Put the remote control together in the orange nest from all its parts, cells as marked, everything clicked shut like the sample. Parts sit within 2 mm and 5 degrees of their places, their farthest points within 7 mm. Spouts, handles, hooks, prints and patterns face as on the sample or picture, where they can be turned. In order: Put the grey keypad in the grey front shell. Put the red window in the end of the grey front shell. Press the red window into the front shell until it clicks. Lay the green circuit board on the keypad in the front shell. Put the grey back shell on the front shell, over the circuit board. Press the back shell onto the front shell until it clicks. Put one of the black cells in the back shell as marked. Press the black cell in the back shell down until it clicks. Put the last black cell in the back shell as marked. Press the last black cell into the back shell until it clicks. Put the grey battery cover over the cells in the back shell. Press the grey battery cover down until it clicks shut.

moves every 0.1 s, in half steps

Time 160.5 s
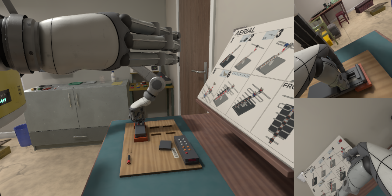C515 R496496324549514586587499451103t509490633i525612635m507613635r489613631e417561254 L482588463498599510599500514000t518459622i519439623m507453577r489457569e446490486

L497478491t499506500m499500502
L499490496m499499502
Lt500501500
L498498502
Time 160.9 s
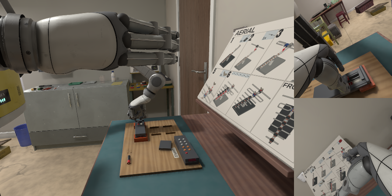C515 R496496324549514586587499451103t509490633i525612635m507613635r489613631e416561254 L482585461498599510599500515005t517465622i518434624m506453580r489457571e446488486

hold
hold
hold
hold
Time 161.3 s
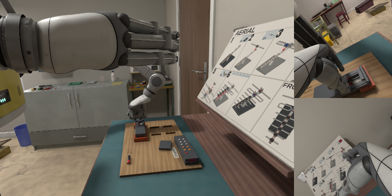C515 R496496324549514586587498451103t509490633i525612635m507613635r489613631e416561254 L482585461498599510599500515005t517464622i518434624m506453580r489457571e446488486

L496500475t500501500i500499500
L492500446
L490498423
L488498409
